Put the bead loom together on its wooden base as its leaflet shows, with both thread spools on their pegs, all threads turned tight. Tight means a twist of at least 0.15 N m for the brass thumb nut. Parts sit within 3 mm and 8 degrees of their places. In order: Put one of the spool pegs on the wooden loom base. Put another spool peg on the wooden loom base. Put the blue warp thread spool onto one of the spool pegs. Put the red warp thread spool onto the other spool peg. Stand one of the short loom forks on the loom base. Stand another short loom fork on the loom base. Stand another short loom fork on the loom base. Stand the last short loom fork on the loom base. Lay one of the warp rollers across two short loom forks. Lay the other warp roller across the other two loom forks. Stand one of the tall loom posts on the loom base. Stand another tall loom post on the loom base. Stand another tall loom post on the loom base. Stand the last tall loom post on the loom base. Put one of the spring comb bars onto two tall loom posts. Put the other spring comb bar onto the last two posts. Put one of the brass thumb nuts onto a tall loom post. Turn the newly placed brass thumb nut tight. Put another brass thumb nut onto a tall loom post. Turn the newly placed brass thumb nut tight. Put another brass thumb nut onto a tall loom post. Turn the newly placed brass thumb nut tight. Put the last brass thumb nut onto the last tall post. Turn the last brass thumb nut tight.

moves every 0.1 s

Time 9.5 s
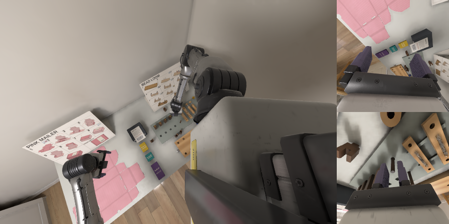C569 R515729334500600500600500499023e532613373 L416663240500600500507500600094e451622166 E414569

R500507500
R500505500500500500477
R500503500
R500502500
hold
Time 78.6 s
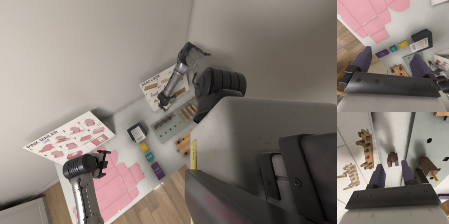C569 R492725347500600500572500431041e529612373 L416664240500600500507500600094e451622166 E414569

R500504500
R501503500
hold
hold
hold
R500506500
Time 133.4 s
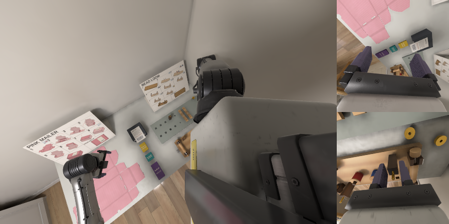C569 R576727310500600499582500557031e554624365 L417668239500600500507500600094e452626166 E414569

R487452503500500501504
R465463508
R444479512
R433490513500499500500
R433495513
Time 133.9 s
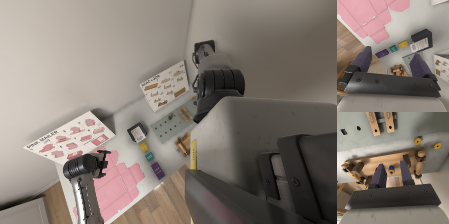C569 R556711314500600500582500557035e547610374 L417668239500600500507500600094e452626166 E414569

R433496513
R432496513
R432496514
R434497514
R436500513e475497501
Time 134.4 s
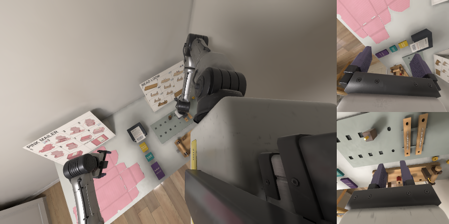C569 R522709321500600499582500558035e535605377 L417668239500600500507500600094e452626166 E414569

R443506511500499500500
R462516507
R482523504
R496520501
R499512500
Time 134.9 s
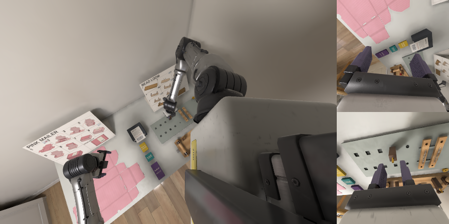C569 R505717325500600499581500558035e527610375 L417668239500600500507500600094e452626166 E414569

R501507500
R501505500
R500503500
R500502500
hold
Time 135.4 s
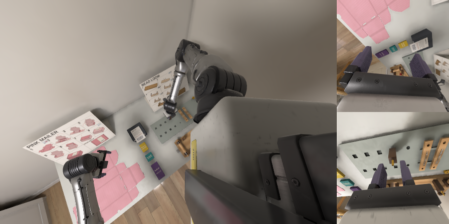C569 R505719325500600500581500558035e527611374 L417668239500600500507500600094e452626166 E414569

hold
hold
R500510500501501500500
R499520500501502500500
R499527500
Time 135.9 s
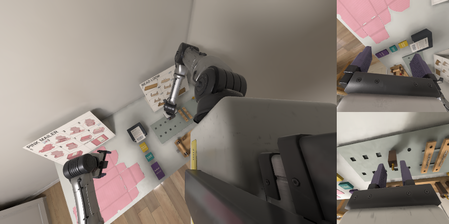C569 R505725325500600500582500557035e526614372 L417668239500600500507500600094e452626166 E414569

R500526500
R501520501
R501512500
R500507501
R500505500500500500465
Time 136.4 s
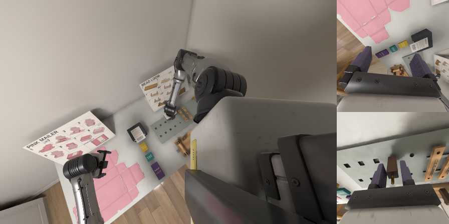C569 R505733325500600500582500557035e525620369 L417668239500600500507500600094e452626166 E414569

hold
R500502500
hold
hold
hold
hold
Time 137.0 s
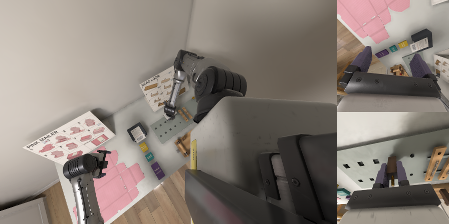C569 R505733325500600500582500557021e525621368 L417668239500600500507500600094e452626166 E414569

R500489500
R503477499
R513465495
R528463488
R545474481
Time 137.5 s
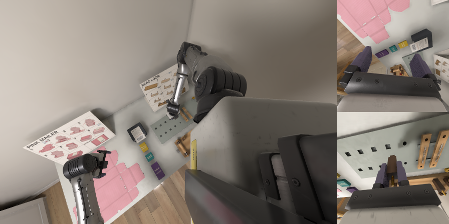C569 R512719322500600500582500557021e529613373 L417668239500600500507500600094e452626166 E414569

R557488477
R563497474
R564498473
R564498473
R564498474
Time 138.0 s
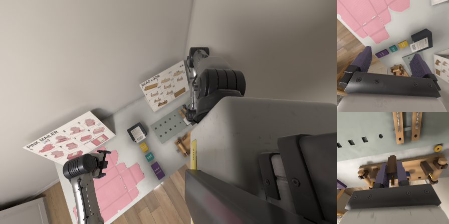C569 R544717308500600500582500557021e541617371 L417668239500600500507500600094e452626166 E414569

R563499474e525516487
R563499474e526517484
R563499474e528517482
R563499475e531516480
R561502476e531517478
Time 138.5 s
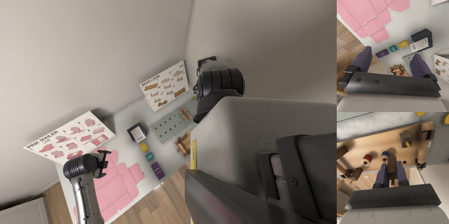C569 R576717295500600500582500557021e556626363 L417668239500600500507500600094e452626166 E414569

R556506477
R539516484
R519523492
R505521498
R501513500
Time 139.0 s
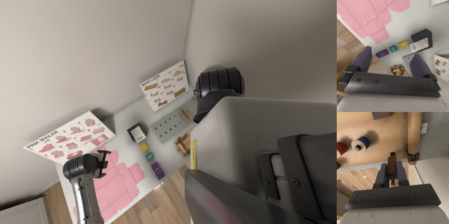C569 R590725289500600500582500557021e565633353 L417668239500600500507500600094e452626166 E414569

R500507500
R499505501
R499504500
hold
hold
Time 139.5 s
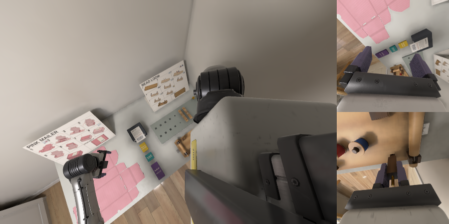C569 R590727290500600500582500557021e565634352 L417668239500600500507500600094e452626166 E414569

hold
R500502500
R500504500
R500505500
R500505500
R500506500
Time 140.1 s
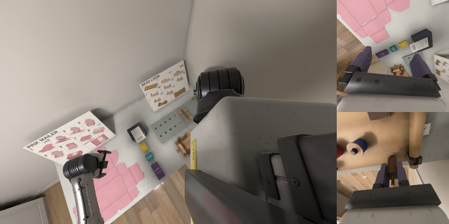C569 R590729290500600500582500557021e565635351 L417668239500600500507500600094e452626166 E414569

R500507500
R500506500
R500505500
R500506500
hold
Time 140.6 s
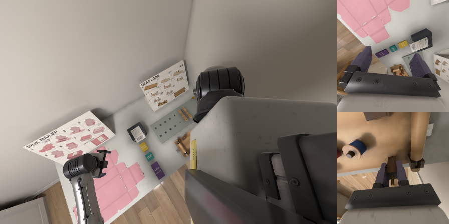C569 R590732290500600500582500557021e565636349 L417668239500600500507500600094e452626166 E414569

hold
R500500500
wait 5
R500500500500500500510
hold
hold
hold
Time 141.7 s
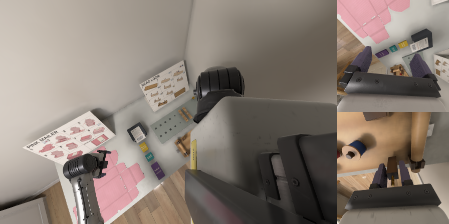C569 R590732290500600500582500557031e565636349 L417668239500600500507500600094e452626166 E414569

hold
hold
R500494500
R500483500
R499468501500500500504
R496455504
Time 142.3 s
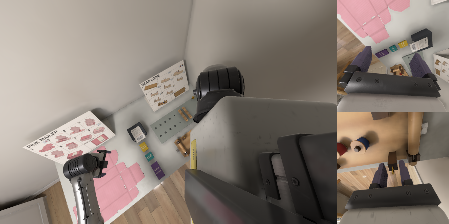C569 R590723290500600500582500557031e565633352 L417668239500600500507500600094e452626166 E414569

R484459513
R466478527
R450498537
R445507540
R446510540
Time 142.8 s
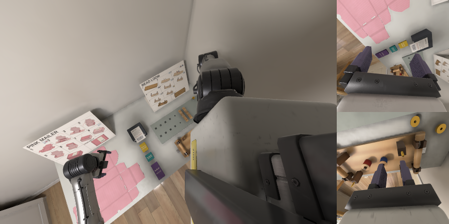C569 R570717305500600500582500557035e556621366 L417668239500600500507500600094e452626166 E414569

R447511540
R446511540
R447510540e474482514
R449512539e475485511
R451515537
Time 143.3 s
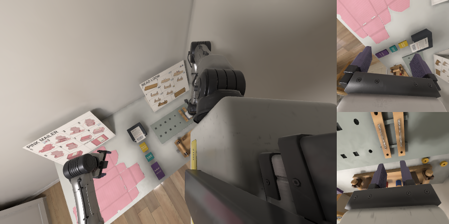C569 R543722326500600500582500557035e542611374 L417667239500600500507500600094e452626166 E414569

R462520529
R477526517
R491525506
R498518501
R499510501500500501500
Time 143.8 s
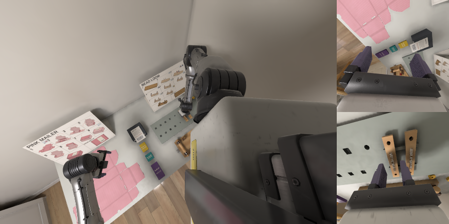C569 R534733332500600500582500557035e537615372 L417667239500600500507500600094e452626166 E414569

R500506501
R501504500
R500502499
hold
hold
hold
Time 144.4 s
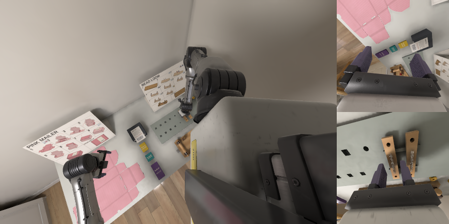C569 R534735332500600500582500557035e538617371 L417668239500600500507500600094e452626166 E414569

R501508500
R501515499
R500516498
R500511499
R500507501
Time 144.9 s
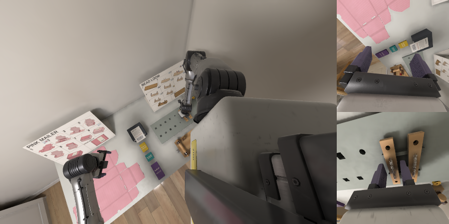C569 R534740332500600500582500557035e537621369 L417667239500600500507500600094e452626166 E414569

R500505500500500500465
R500503500
R500502500
hold
hold
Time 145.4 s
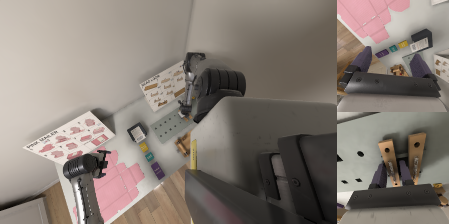C569 R534742332500600500582500557029e537622368 L417668239500600500507500600094e452626166 E414569

hold
hold
hold
hold
R500488498500503500500
R501477495500508500500
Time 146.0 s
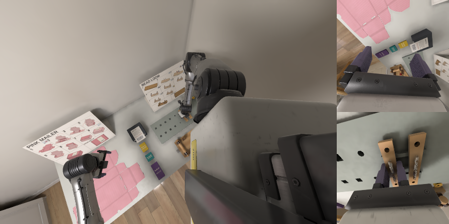C569 R534740331499600500583500556021e538621369 L417668239500600500507500600094e452626166 E414569

R502472486500523499500
R503473474500538500500
R503478465500548500500
R503483464500552500500
R503486464500553500500e517511491
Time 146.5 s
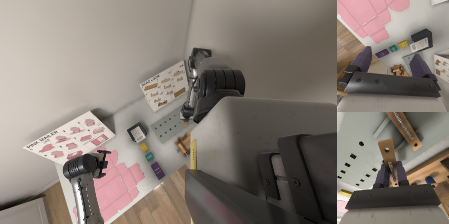C569 R536728319500600500600500493021e545619370 L417668239500600500507500600094e452626166 E414569

R503486463500554500500
R503486464500553500500
R504486463500554500500
R504487463500554500500
R503486463500554500500
